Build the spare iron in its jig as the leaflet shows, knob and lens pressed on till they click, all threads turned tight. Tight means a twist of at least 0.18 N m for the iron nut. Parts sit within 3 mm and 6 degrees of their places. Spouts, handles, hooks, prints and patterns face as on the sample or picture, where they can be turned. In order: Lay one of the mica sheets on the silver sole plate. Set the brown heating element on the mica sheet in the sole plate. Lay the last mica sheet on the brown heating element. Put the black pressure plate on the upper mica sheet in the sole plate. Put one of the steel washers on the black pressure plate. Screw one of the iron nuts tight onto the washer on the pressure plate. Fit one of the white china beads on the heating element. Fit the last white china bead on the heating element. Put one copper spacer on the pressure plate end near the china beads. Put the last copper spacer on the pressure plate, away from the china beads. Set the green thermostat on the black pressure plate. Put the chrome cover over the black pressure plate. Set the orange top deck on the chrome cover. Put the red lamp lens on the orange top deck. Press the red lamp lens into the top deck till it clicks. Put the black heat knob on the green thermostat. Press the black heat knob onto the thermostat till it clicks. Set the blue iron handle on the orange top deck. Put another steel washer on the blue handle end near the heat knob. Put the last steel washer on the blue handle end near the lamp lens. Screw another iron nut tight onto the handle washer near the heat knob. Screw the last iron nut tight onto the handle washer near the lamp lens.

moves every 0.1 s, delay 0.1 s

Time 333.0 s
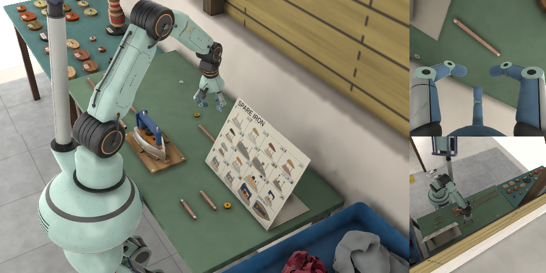C540 R513778633508599506445500583045t500470632i526516632m473516632e465661577

R540510498504530500500
R540511496505531500500
R540513495505531500500
R538515492505530500500
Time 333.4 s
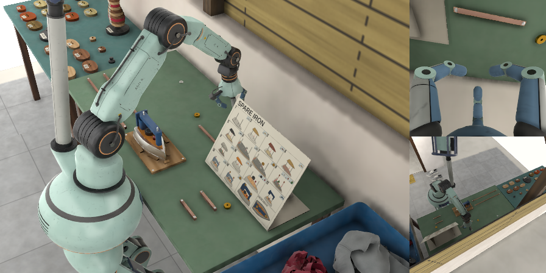C540 R531782633511599507489494599045t500470632i526516632m473516632e474669579

R538516490505530500500
R536517488505530500500
R536519485505530500500
R535520483506530500500
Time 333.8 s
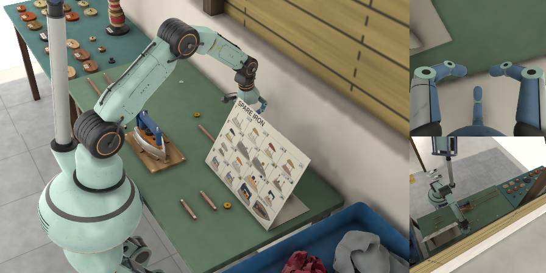C540 R547789629514599509534487593045t500470632i526515632m473516632e483678579

R534521481506530501500
R531521480506528501500
R528521480505525500500
R521516484504519500500
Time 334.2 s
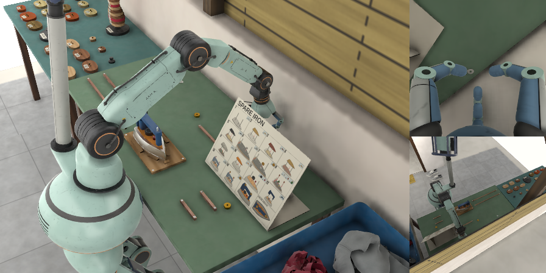C540 R564799620517598510574480564045t500470632i526515632m473516632e493689576

R513510490503513500500
R506505495
hold
R500500500500500500500
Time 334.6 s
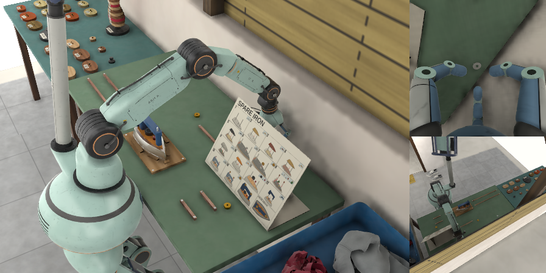C540 R569803616518598511583479551045t500470632i526515632m473516632e496692574

hold
Rt500510500i495497502m505497502
Rt500506506
Rt500505506i495497502m505497502
Rt500506505i495497502m505497502
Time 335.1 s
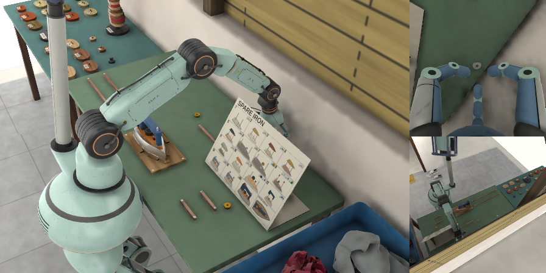C540 R569803616518598511584479551035t500476635i522513634m477514634e496692574

Rt500509503i495497502m505497502
Rt500510501i495496502m505497502
Rt500511500i495496502m505497502
Rt500512498i495497501m505497501
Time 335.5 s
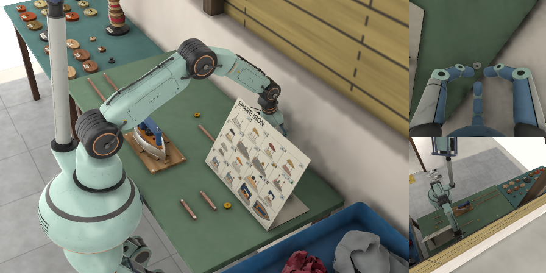C540 R569803616518598511583479551021t500485639i517510637m482511636e496692574

Rt500513497i494497501m505497501
Ri494497501m505497501
Rt500505499m505497501
Rt500502501i498499502m503498502
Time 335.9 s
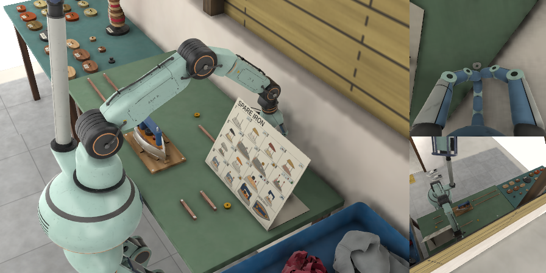C540 R569803616518598511583479551004t500499637i511507638m488507638e496692574

Rt500501501i500500503m501499502
Rt500501501i501500503m500500503
R502502501t500500501i502501503m499500503
R503503502t500500501i503501503m498501503
R503504503t500499502i503502503m497501503
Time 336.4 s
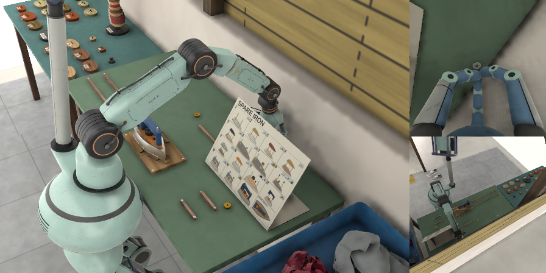C540 R569803616518598511583479551004t500499639i512507642m488507642e496692575

R503505503t500497504i503502503m497502503
R504505503t500495505m497502503
R504504502t500495505
hold
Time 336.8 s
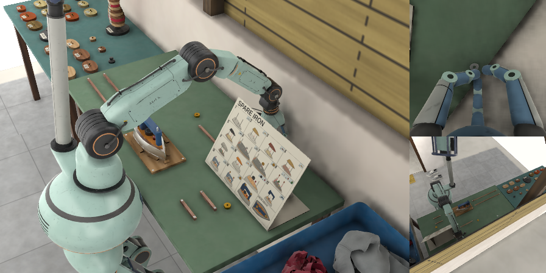C540 R571805617518598511583479551012t500495644i516510646m484509646e497696576

hold
hold
R500503500
R500506500
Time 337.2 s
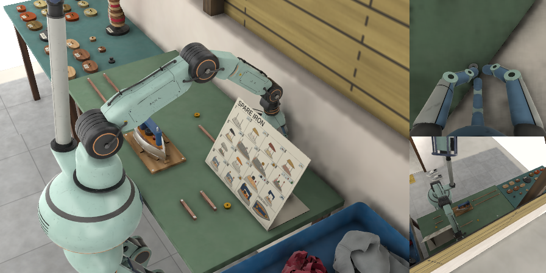C540 R571806618518598511583479551014t500492647i516510646m484510646e497696575

R500507500
R500506500
Rt500499500
R499502500t500497501
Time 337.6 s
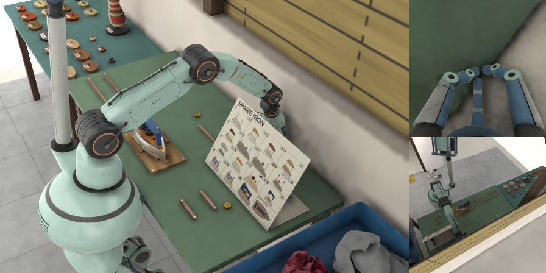C540 R571808618518598511583479551013t500494645i516510646m484510646e498697576

R497502499t500494502
R495502497499500501500t500492504
R493502496499500502500t500489505
R492502495499500503500t500489505
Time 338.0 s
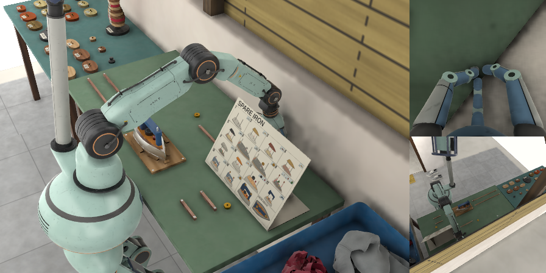C540 R570808617518598510584479551014t500493645i516510646m484510646e497696576

R492503495498500503500t500489505
R493504495498500503500t500490505
R493504496t500491505
R493504496499500502500t500493504
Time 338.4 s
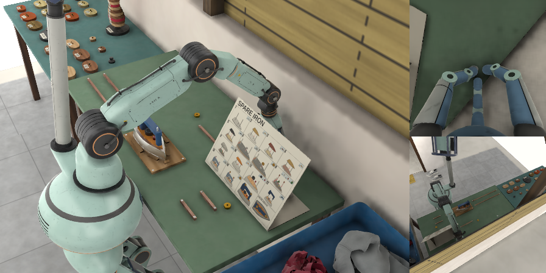C540 R567808615514599509584483551015t500491647i516510646m484510646e497695575

R495505497499500502500t500495503
Rt500496501
Rt500496501
Rt500495500
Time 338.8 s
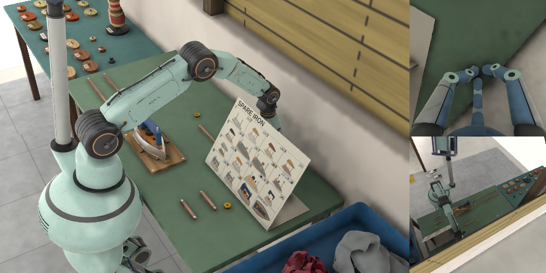C540 R565808614513599508584485551014t500493647i516510646m484510646e497694575

R500503500t500491497i503501492m498501492
R500499500t500480486i505503487m495503487
R500494500499500501500t500475482m495503488
R499491500497500504500t500485488i504502493
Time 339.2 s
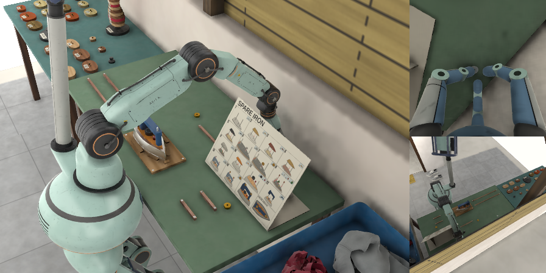C540 R565807614512599507585486551029t500476635i519511635m481511635e497694575

R498492499496500507500t500498497
R498496499495499508500t500506503m499500499
R498499499495499508500
hold
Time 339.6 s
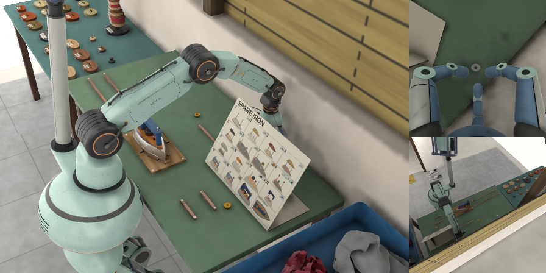C540 R564805614502600501585497553033t500474632i521512633m479512633e498697576

hold
hold
R500505499
R499510499
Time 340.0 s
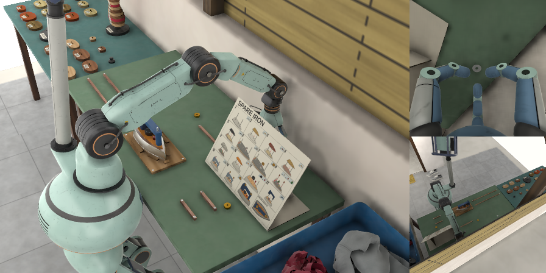C540 R564805613500600500585500553032t500476633i521512633m479512633e498699576

R499513499
R499515499
R499514499
R500510500
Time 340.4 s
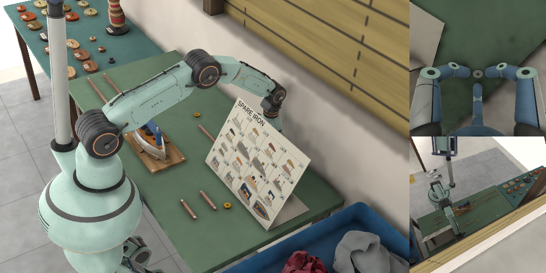C540 R563811613500600500585500553032t500476633i521512633m479512633e499702577

hold
R500502500
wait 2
Rt500504500i496498500m504498500
hold
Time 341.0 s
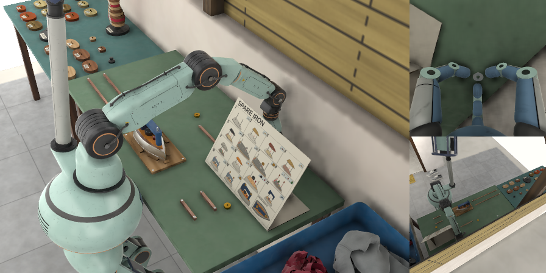C540 R564812613500600500585500553031t500476632i521512632m479512632e500703577

Ri496498500m504498500
Rt500503500i496498500m504498500
Rt500503500i496498500m504498500
hold
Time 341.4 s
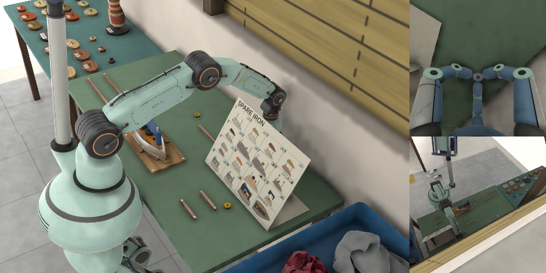C540 R564812613500600500585500553021t500481632i516509632m484509632e500703577

Rt500503501i496498501m504498501
Rt500503501i496498501m504498501
Rt500503501
hold
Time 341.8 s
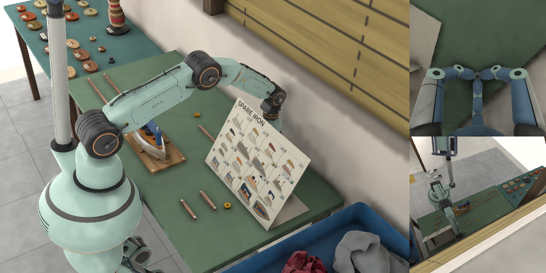C540 R564812613500600500585500553013t500484633i512507633m488507633e500703577

Rt500501498i497498497m503498497
Rt500503497i495497496m505497496
R500500500
R499495500
R497486501
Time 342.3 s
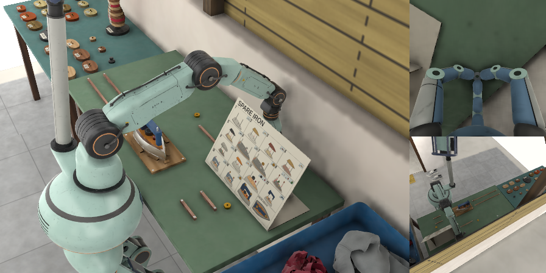C540 R564812613500600500585500553013t500484632i512507633m488507633e500703577

R494475503
R485469507
R472467512
R463467516
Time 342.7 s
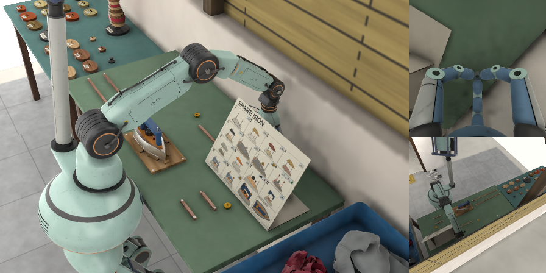C540 R560803614500600500585499553013t500484632i512507633m488507633e496695577

R459469517
R458471518
R458472517
R457474516
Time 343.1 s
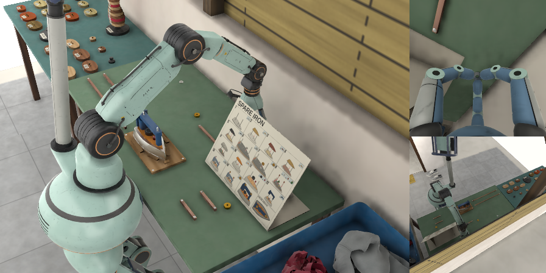C540 R543789622501600500585499553013t500484632i512507633m488507633e485679578

R454476514500501501500
R452479512
R450481509
R449485506
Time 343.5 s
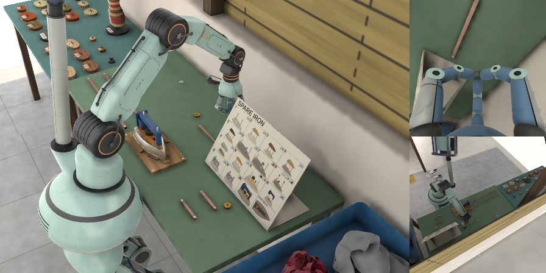C540 R523779628501600500585499552013t500484632i512507633m488507633e472667578

R449488504
R448491502
R447493500
R447495498
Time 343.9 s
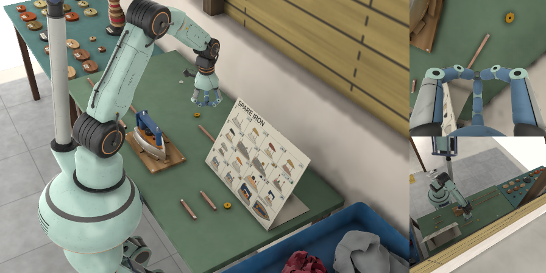C540 R501773630501600500585499552013t500484632i512507633m488507633e460657575

R447497496
R447498495
R447499494
R448501494
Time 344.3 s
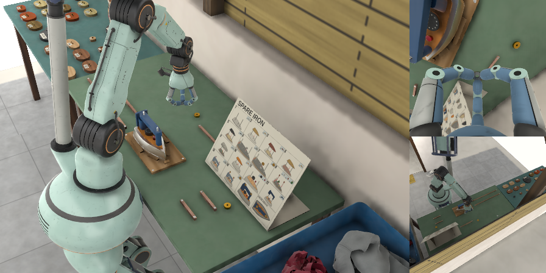C540 R477772628501600500585499552013t500484632i512507633m488507633e449650570

R449502494
R451503495500501501500
R453504495
R462507495
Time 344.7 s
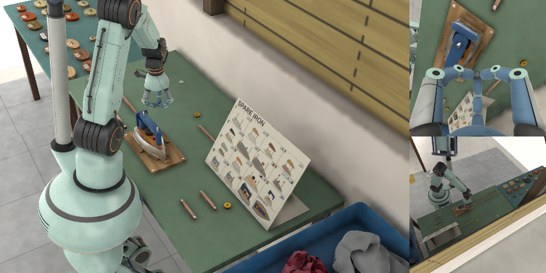C540 R452773625501600500586499551013t500484632i512507633m488507633e439646567

R475509497
R486508499
R495504500
hold
